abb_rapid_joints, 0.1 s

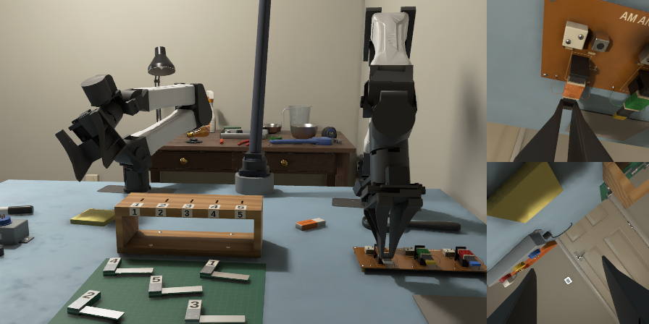R joints -23 -73 165 23 65 17, 275 -299 102, 92 8 -38, 11 89 44, 75. L joints 3 14 109 32 94 10, 450 287 41, 44 6 -90, -14 99 0, 12. Camera 1156 206 322, -96 -20 -20, -20 98 0
T_ROB_R: MoveAbsJ [-22.7,-73.4,165.1,23.0,64.7,17.3], vmax, fine, tool0;
T_ROB_R: g_MoveTo 75.0;
T_ROB_L: MoveAbsJ [2.7,13.9,108.7,31.6,94.4,9.6], vmax, fine, tool0;
T_ROB_L: g_MoveTo 11.9;

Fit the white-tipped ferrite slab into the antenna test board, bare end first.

T_ROB_L: MoveAbsJ [2.7,13.4,109.3,30.9,94.5,9.6], vmax, fine, tool0;
T_ROB_L: g_MoveTo 9.1;
